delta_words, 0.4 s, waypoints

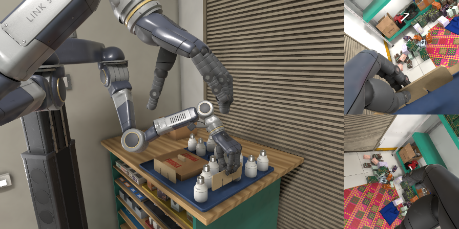R 20 75 360, 0 100 0, 98 0 -21, 96, tips 15 -12 123, 21 106 124, 4 106 125, -13 107 122, -28 104 102. L 184 409 742, 4 100 -5, -60 6 80, 0, tips 15 -39 124, 24 -52 126, 5 -52 125, -10 -41 58, -21 -39 53. Base. Camera 510, -1 25 97, 100 4 0

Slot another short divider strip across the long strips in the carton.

R right 0 tipaway 0 L left 6 up 84 away 21 ccw 4 open 1t502484494i498508497m500508496r499499498l500499499 B500500500
